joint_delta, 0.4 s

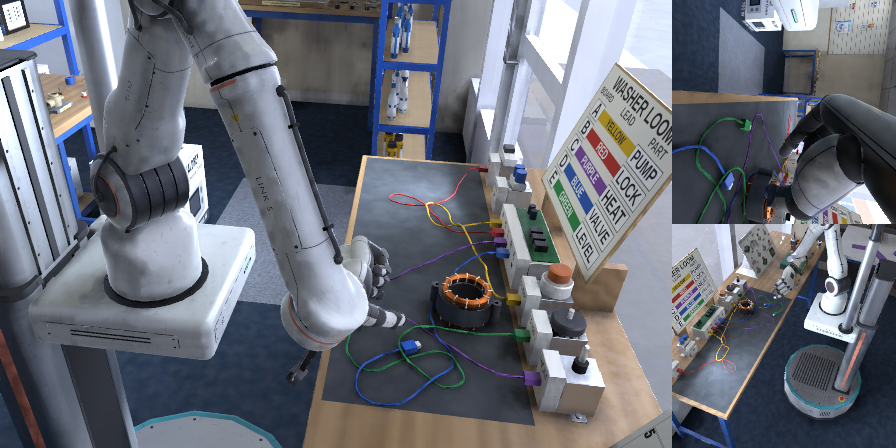R joints 34 20 133 -97 -89 -10, 449 11 960, 63 46 -63, -56 83 5, 27, tips 21 33 177, 22 100 178, 9 62 105, -14 57 94, -30 56 84. Torso joints 573. Base. Camera 436 -713 1555, -9 85 -52, 99 12 3

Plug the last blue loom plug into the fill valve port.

R503522527552570445499t500500500i500500500m500500500r500500500l500500500 B500500500
